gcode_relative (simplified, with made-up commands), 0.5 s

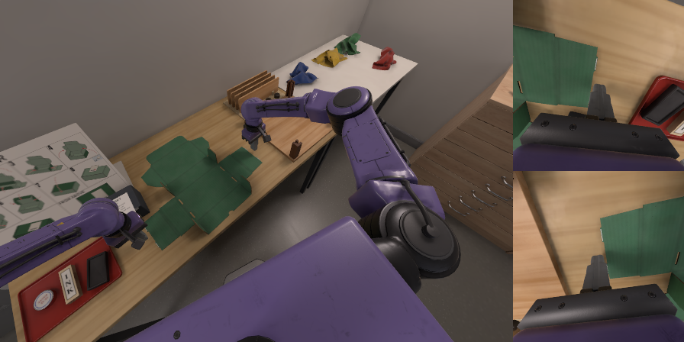R 601 -265 44, 0 0 -100, -34 94 0, 0. L 418 250 44, 0 0 -100, -33 94 0, 0. Base. Camera 112 -31 695, 48 -24 -84, -45 -89 0

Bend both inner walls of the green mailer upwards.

T1 G91 G1 X-2.9 Y7.5 Z-28.3 A0.0 B0.0 C0.0 S0.1
T2 G91 G1 X1.7 Y-6.8 Z-28.8
